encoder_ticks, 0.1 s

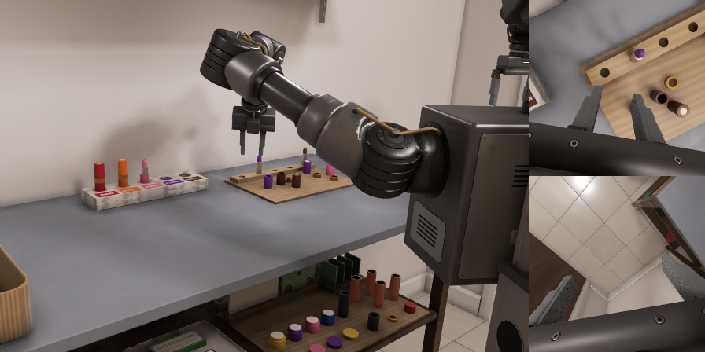R joints 141 16 -141 69 -84 55 122, 572 -311 263, 0 0 -100, 0 100 0, 110. L joints 119 42 -116 81 -71 13 -60, 646 392 105, 31 -4 -95, -17 -99 -1, 38. Torso joints 549. Base. Camera -761 623 460, 94 -18 -29, -17 -98 5
3649,2234,440,2828,1094,2677,3438,110,3405,2530,725,2974,1239,2190,1363,38,549,0,0,2048

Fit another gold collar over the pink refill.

3649,2235,440,2828,1094,2677,3438,110,3372,2467,747,2972,1256,2195,1370,38,549,0,0,2048
